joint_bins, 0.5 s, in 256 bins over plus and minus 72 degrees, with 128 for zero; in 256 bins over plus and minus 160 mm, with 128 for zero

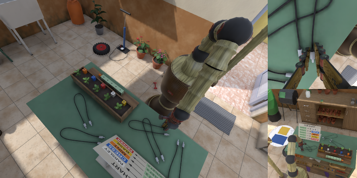R joints -20 20 33 100 0 26 -109, 512 171 40, 1 0 -100, -78 -63 0, 13. Torso joints 308. Base. Camera 908 141 920, -43 -34 -84, -73 68 9

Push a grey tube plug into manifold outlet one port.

144 105 129 144 158 119 151 0 128 128 128 128
